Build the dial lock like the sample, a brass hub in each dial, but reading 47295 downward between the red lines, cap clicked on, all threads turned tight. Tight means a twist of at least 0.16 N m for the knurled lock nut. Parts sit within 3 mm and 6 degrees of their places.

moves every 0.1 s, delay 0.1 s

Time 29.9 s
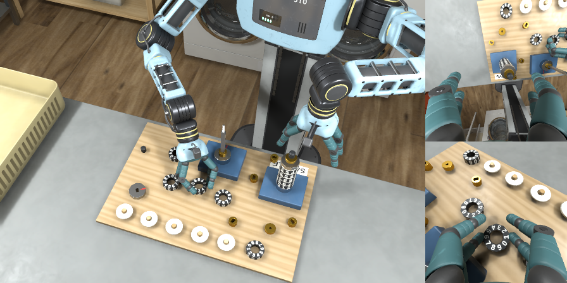C552 R493764413524575439407500463026t519479630i519521629m481529631r481472631e456726520 L558708408500600500409500542112t519566631i519434631m481434631r481566631e630664432

R500489501r500503500
R500483501500496500500i500516505m500495500r500504500
R501478501500492500500
R501473502500485500500m500493499r500506499
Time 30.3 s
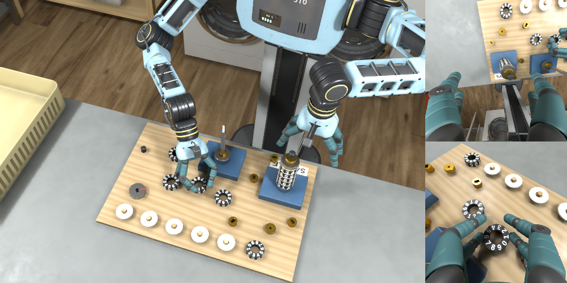C552 R493761413525575439407500462030t519476631i519522631m481530631r481471632e455725519 L558708408500600500409500542112t519566631i519434631m481434631r481566631e630664432

R501469502500481500500m500493499r500507499
R501466503500477500500m500492499r500508499
R502465503500476500500m500491499r500509499
R502464505500476500500
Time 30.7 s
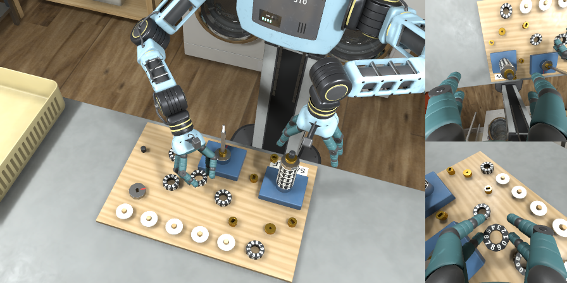C552 R493751414536575445417499445034t519475631i519525631m481529632r481471632e452720517 L558708408500600500409500542112t519566631i519434631m481434631r481566631e630664432

R503465505500476500500m500490499r500510498
R503465507500476499500r500511498
R504465508500476499500m500489498
R504466510500476500500r500512497
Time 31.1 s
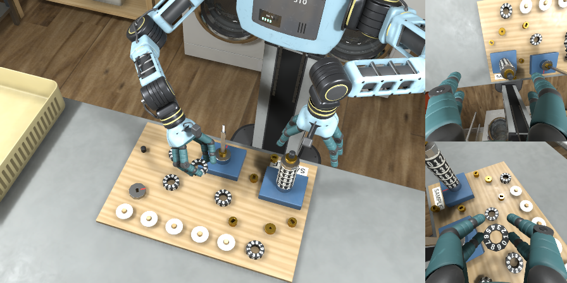C552 R495739415550575458436499423035t519475631i519526631m481529632r481471632e451715512 L558708408500600500409500542112t519566631i519434631m481434631r481566631e630664432

R505466511500476500500m500488497
R507467512500476500500r500513497
R508469514501476500500m500487497r500513497
R510471516501476500500m500486496r500514496
